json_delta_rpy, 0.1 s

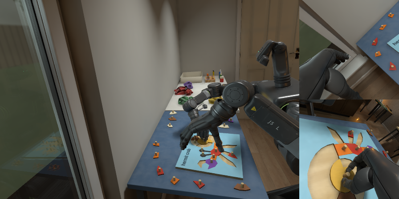R 422 -57 29, -5 4 -100, -58 81 6, 7, tips 16 30 124, 16 61 125, 7 45 63, -10 42 56, -22 42 51. L 420 420 282, 0 0 -100, -98 19 0, 96, tips 15 12 123, 21 -106 124, 4 -106 125, -13 -107 122, -28 -104 102. Base. Camera 407 981 639, 29 -91 -30, -96 -27 -11

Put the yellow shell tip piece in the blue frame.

{"right": {"position": {"x": 0.1, "y": 0.2, "z": 6.5}, "grip": 0.14, "thumb": {"thumb_x": -0.7, "thumb_y": 1.9, "thumb_z": -1.0}, "middle": {"middle_x": 0.0, "middle_y": -1.0, "middle_z": 5.5}, "ring": {"ring_x": 0.0, "ring_y": 0.7, "ring_z": 3.2}, "little": {"little_x": -0.1, "little_y": -0.3, "little_z": 3.2}}}
